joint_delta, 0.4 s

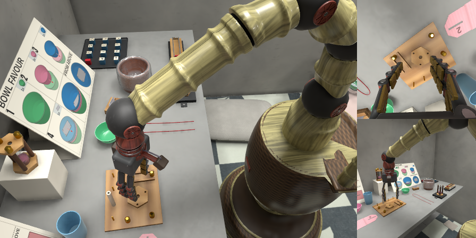R joints -19 7 37 76 -1 58 48, 610 190 79, 4 -1 -100, 48 88 1, 70. Torso joints 35. Camera 520 569 801, -5 -64 -77, -100 8 0

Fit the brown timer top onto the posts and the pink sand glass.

R494536490472513525525500
